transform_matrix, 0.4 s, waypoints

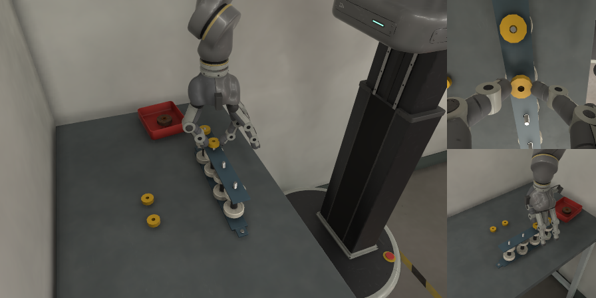R 506 30 129, 0 1 -100, -98 17 0, 22, tips 0 -24 175, 30 95 176, 0 21 178, -30 96 176. Base. Camera 725 641 629, -29 -72 -63, -94 35 2
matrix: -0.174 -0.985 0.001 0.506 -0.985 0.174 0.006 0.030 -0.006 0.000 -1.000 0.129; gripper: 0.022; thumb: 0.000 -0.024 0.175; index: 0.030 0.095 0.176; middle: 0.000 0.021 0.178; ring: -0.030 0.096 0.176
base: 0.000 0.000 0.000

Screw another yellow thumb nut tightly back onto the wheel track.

matrix: -0.174 -0.985 0.003 0.505 -0.985 0.174 -0.003 0.030 0.002 -0.003 -1.000 0.123; gripper: 0.007; thumb: 0.000 -0.015 0.172; middle: 0.000 0.004 0.171
